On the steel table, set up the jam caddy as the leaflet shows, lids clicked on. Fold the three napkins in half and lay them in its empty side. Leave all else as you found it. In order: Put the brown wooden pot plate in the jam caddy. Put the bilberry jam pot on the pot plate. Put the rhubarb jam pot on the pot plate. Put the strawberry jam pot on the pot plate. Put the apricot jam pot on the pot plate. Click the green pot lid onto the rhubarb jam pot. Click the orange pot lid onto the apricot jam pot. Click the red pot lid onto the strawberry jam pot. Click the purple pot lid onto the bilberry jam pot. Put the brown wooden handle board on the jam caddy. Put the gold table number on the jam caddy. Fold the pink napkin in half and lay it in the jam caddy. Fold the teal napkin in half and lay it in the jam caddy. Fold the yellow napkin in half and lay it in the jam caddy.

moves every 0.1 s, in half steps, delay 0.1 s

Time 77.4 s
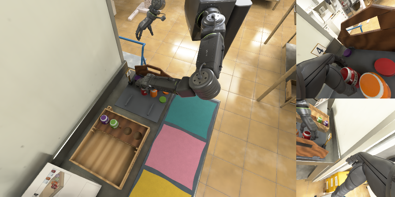C558 R490658466500600500410500457081t513490603i518589604m503590605r489590602l476588586e509556524 L486700392500600500557500418059t513496605i520425605m505424605r491466555l482468550e549617336

hold
Lt500495500i500504500m500505500
hold
Li500504500m500505500
Lt500496500i500505500m500505500
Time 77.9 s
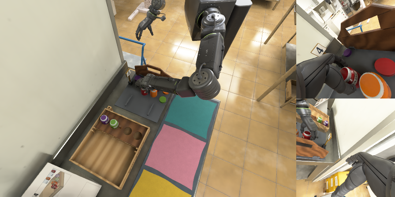C558 R490658466500600500410500457081t513490603i518589604m503590605r489590602l476588586e509556524 L486700392500600500557500418052t513493605i520428605m505429605r491466555l482468550e549617336

Lt500501500m500505500
Li500505500m500505500
Li500505500m500505500
Li500505500m500505500
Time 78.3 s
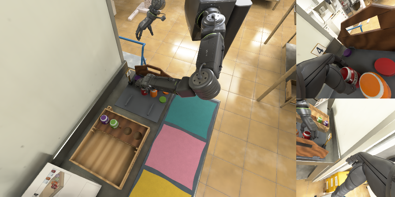C558 R490658466500600500410500457081t513490603i518589604m503590605r489590602l476588586e509556524 L486700392500600500557500418046t513493605i520434605m505435605r491466555l482468550e549617336

Li500505500m500505500
Li500505500m500505500
Li500505500m500501500
Lt500498500i500501500m500501500
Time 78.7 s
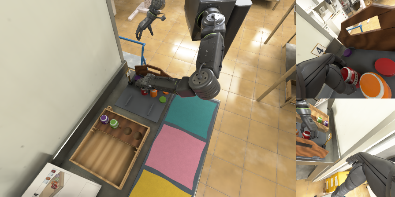C558 R490658466500600500410500457081t513490603i518589604m503590605r489590602l476588586e509556524 L486700392500600500557500418042t513494605i520439606m505439606r491466555l482468550e549617336

Lt500491500i500503499m500504499r500500499l500499499
Lt501484498i499506498m500507497r500500497l500500498
Lt501481498i499509498m500509497
Li499509498l501500498
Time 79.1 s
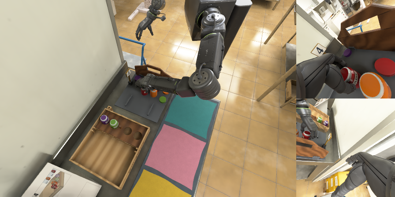C558 R490658466500600500410500457081t513490603i518589604m503590605r489590602l476588586e509556524 L486700392500600500557500418039t513491604i520440605m505440605r491466553l482468548e549617336

Lt501481497i499511497m500510497r500500498l501499498
Lr500500498
Li499511498r500500498l500500498
hold
Lr500500498l500500498
hold
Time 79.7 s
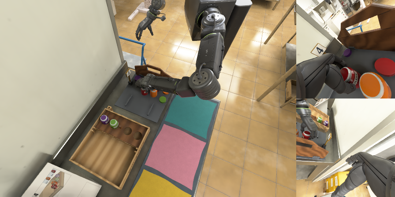C558 R490658466500600500410500457081t513490603i518589604m503590605r489590602l476588586e509556524 L486700392500600500557500418038t513491604i520440605m506440605r492466551l482467546e549617336

L502494501
L502482501r500499498l500499499
L502466501
L502444501
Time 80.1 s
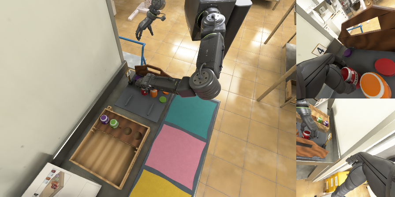C558 R490658466500600500410500457081t513490603i518589604m503590605r489590602l476588586e509556524 L486698392500600500557500418038t513491604i520441605m506440605r492465548l482466544e550616336

L501430496500498500500
L498432479500490500500
L496444455501480498500
L494464434500472500500
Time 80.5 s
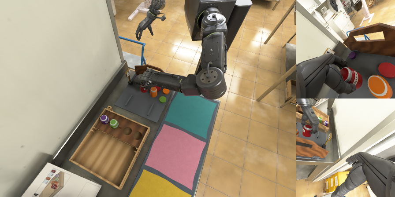C558 R490658467500600500410500457081t513490603i518589604m503590605r489590602l476588586e509556524 L485687388500600500561500421038t513491604i520441605m506440605r492465548l482466544e556613335

L492482419500464500500
L491492410500460500500
L490498405500458500500
L492498406500458500500
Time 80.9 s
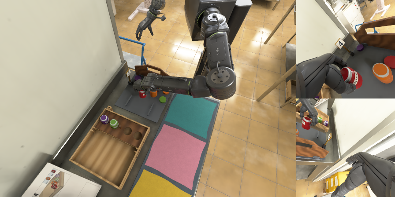C558 R490658466500600500410500457081t513490603i518589604m503590605r489590602l476588586e509556524 L484685373500600500577500436038t513491604i520441605m506440605r492465548l482466544e564612334

L492496406498458499500
L492496406498458499500
L490496405498458501500
L490496405499458502500
